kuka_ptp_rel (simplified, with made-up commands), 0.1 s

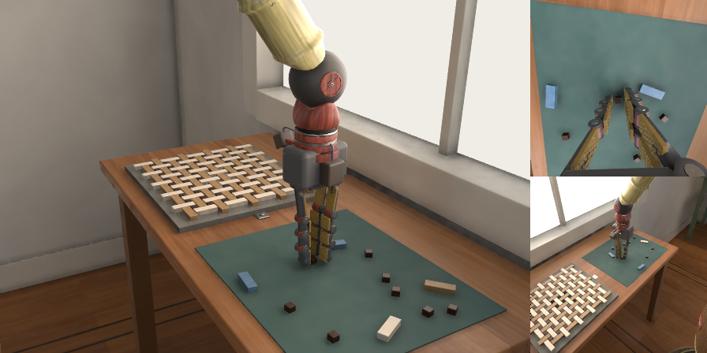R joints 25 38 31 75 1 34 75, 612 -265 25, 0 0 -100, 98 -18 0, 21. Torso joints 249. Camera -22 -734 469, 69 62 -38, 67 -74 0

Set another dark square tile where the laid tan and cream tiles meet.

GRIP(9.6)
